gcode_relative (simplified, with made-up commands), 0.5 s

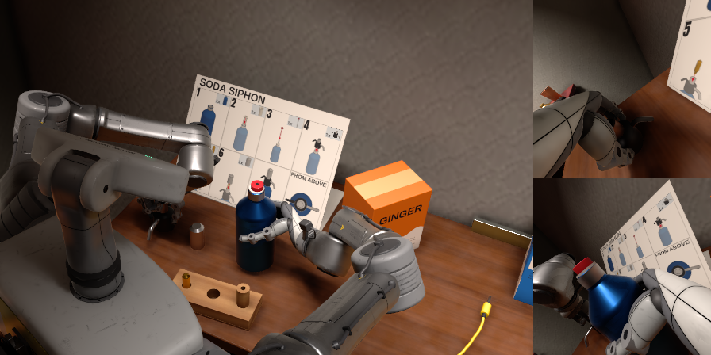R 573 270 125, -58 77 -26, 80 60 1, 77, tips 10 -1 133, 25 94 136, 8 91 137, -10 95 132. L 488 480 49, 0 0 -100, 34 -94 0, 50, tips 14 -22 134, 25 -94 138, 7 -81 136, -11 -46 60. Base. Camera -215 -567 1212, 54 54 -64, 72 -69 3

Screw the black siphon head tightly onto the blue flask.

T1 G91 G1 X0.0 Y0.0 Z0.0 A0.0 B0.0 C0.0 S62.1
T2 G91 G1 X56.4 Y-26.6 Z83.4 A0.2 B0.1 C-14.8 S34.9
